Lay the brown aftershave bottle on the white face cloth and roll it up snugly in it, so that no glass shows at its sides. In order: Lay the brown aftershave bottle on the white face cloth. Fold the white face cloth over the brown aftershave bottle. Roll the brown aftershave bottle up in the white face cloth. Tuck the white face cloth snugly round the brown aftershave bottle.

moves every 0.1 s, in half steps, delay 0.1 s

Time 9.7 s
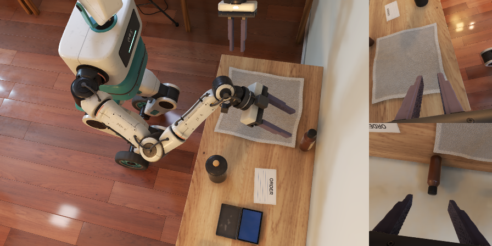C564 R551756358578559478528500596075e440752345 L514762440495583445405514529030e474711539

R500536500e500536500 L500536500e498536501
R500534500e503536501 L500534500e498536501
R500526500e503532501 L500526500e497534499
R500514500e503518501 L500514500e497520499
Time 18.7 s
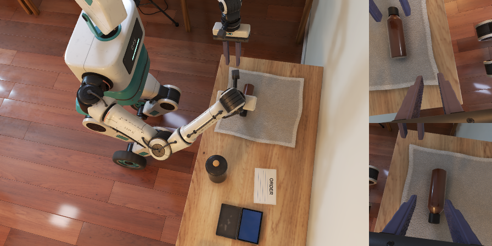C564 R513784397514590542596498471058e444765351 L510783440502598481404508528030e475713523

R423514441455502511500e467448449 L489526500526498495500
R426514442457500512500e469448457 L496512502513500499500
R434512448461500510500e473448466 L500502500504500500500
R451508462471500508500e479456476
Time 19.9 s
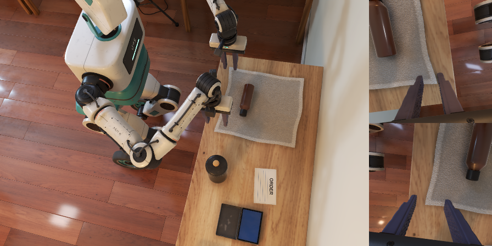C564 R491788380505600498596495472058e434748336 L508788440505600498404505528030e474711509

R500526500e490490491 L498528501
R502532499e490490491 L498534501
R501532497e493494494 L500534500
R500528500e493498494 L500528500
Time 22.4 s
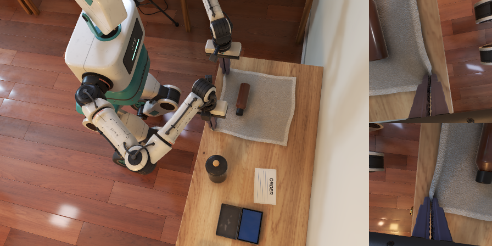C564 R486797381505600498596494472004e429747332 L502798442505600498404506528004e476713512

R468484511 L473480507
R477480508 L482478503
R494474502e498472501 L502472499
R516468496e502464504 L521466493
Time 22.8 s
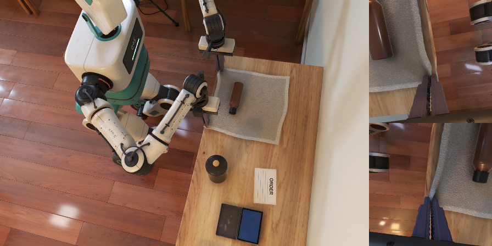C564 R480794383505600498596494472004e427746331 L498793443505600498404506528004e474710514

R534464492e512468512 L535464490
R543464488e516468517 L544466486
R548466486e518464521 L548470486
R552470484e521472524 L550474485
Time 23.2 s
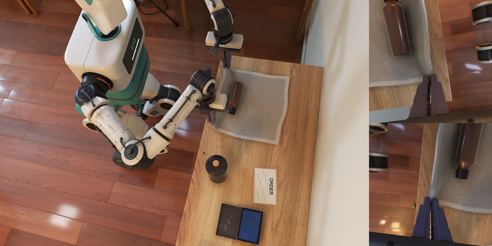C564 R487786381504600498596495472004e430739334 L506785440505600498404505528004e474709511

R554480484e524482525 L552482484
R554488484 L552488484
R552494484 L550496485
R548500486 L548502486
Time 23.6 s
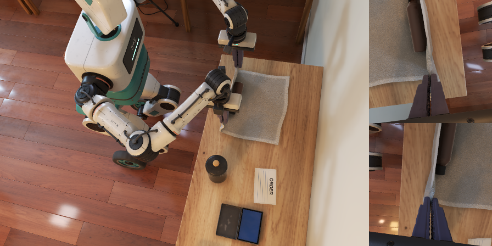C564 R499782378504600499596495472004e434734339 L517781437504600498404505528004e475712504

R544506486 L545506488
R540510487 L540508487498500496500e499514468
R535512490 L533512490499500494500
R529514492 L529516492499500492500
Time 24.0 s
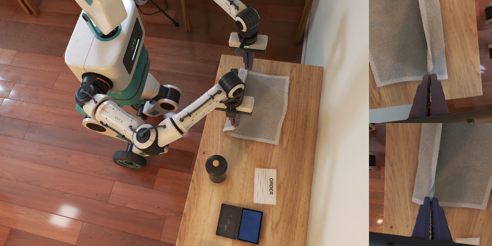C564 R509783375504600498596495472004e439734344 L526783434506600498404506528004e476717495

R524516494 L524518494498500494500
R519518494 L519518494498500494500
R515518494 L515516494
R511518495 L511516495498500496500
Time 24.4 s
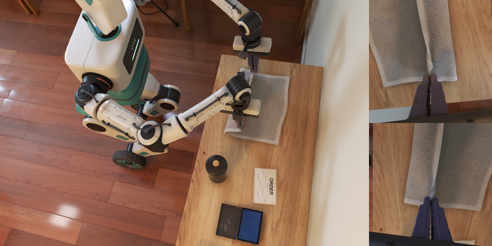C564 R513787373505600498596495472004e442736347 L531787433510599497405511528004e477720493

R508514499 L508512499
R504508500 L504508500
R502504499 L502504499
hold
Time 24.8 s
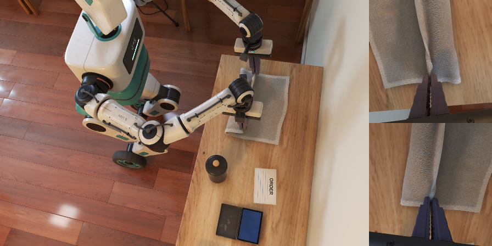C564 R515789373505600498596495472004e443737348 L533789432511599496405512528004e477721493

hold
hold
R500500500500500500520 L500500500500500500520
hold
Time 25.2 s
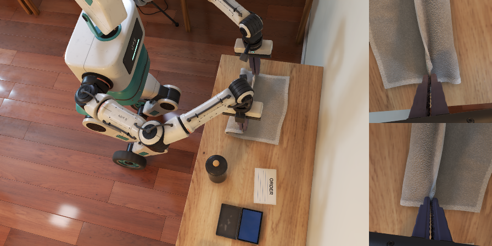C564 R515789373505600498596495472004e443737348 L533789432511599496405512528004e477721493

hold
hold
hold
hold
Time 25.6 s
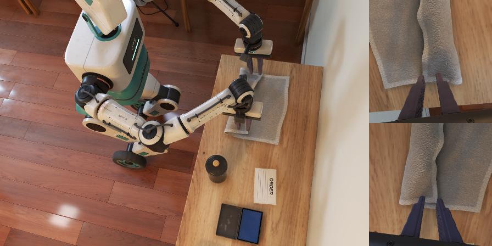C564 R515789373505600498596495472024e443737348 L533789432511599496405512528024e477721493

R502498499 L504498500499500498500
R506496499 L508496499500500496500
R512486497 L512486497499500494500
R517470495 L517470493497500493500
